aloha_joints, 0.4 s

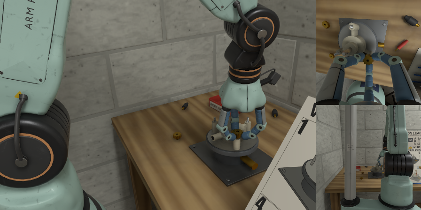R joints -4 6 123 15 40 98, 377 68 107, 5 18 -98, -27 -95 -19, 19, tips 0 -19 146, 16 8 145, -13 10 145. Torso joints 264. Base. Camera 119 -375 421, 16 89 -42, 97 -21 -9
[-0.065, 0.105, 2.139, 0.259, 0.702, 1.718, 0.13, 0.000, -0.019, 0.146, 0.016, 0.008, 0.145, -0.013, 0.010, 0.145, 0.264, 0.000, 0.000, 0.000]

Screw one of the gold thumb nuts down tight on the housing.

[-0.066, 0.107, 2.137, 0.268, 0.707, 2.667, 0.03, 0.000, 0.002, 0.135, -0.010, -0.001, 0.129, 0.007, -0.006, 0.131, 0.264, 0.000, 0.000, 0.000]
